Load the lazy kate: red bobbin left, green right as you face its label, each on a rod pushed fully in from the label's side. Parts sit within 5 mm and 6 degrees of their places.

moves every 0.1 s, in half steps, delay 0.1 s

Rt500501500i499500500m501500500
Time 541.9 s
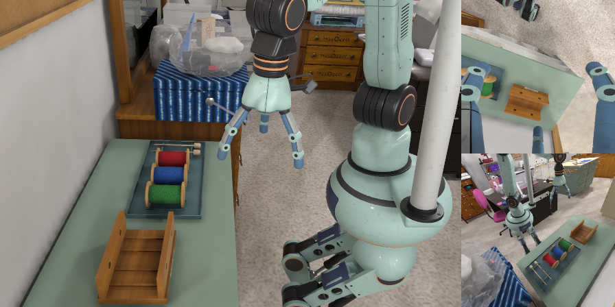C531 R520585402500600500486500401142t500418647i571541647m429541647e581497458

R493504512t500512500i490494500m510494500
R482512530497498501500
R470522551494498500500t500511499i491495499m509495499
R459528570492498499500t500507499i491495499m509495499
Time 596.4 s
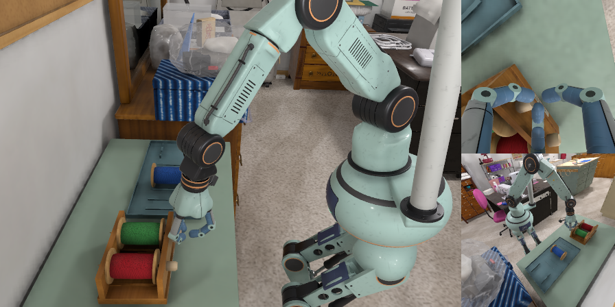C531 R481650407486599500552507415013t500486633i512507633m487507633e540524438

Rm500499500
hold
R500500500
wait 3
Rt500500499
hold
R506498500
R525490501
R542474501t500489501i510505500m491506500
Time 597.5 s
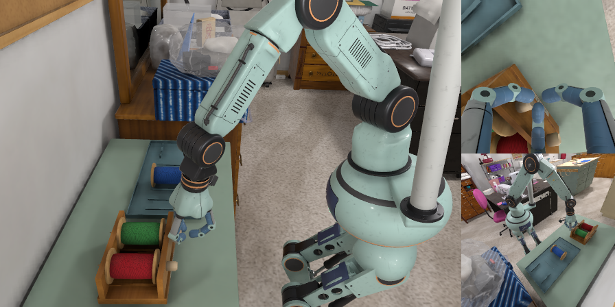C531 R482649407486599500552507415013t500485632i512507633m487507633e540524438

R551452500t500480504i520511506m480512506
R553434501t500480506
R549422501
R542420501i505503502m495503502
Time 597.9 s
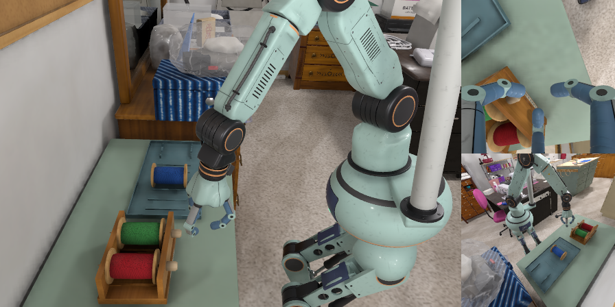C531 R492640407485599500552507415047t500469636i527516637m472516637e549515441

R538422501
R532434499
R523452500
R513472500
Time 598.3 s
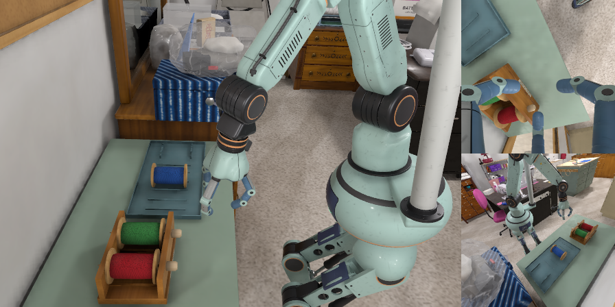C531 R501623407485599499552507415058t500464638i532518639m467519639e562505447

R504488500t500499501
hold
R500500500
hold
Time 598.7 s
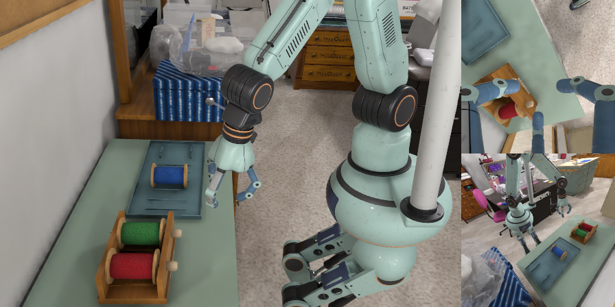C531 R502620407486599500552507415059t500463639i532518639m467519639e565504449

hold
hold
hold
hold
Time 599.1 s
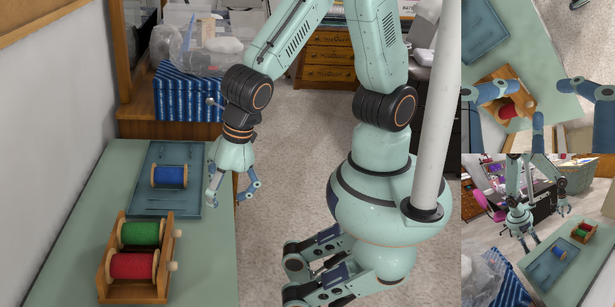C531 R503620407486599500552507415059t500463639i532518639m467519639e565504449

hold
hold
hold
hold
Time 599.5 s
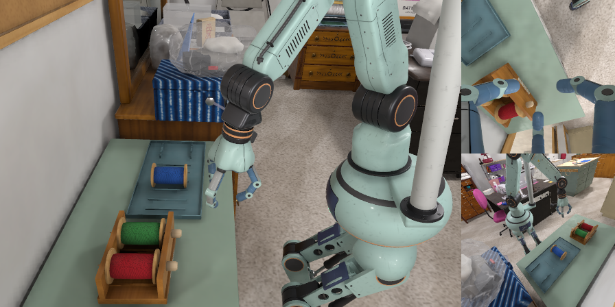C531 R502620407486599500552507415059t500463639i532518639m467519639e565504449

done
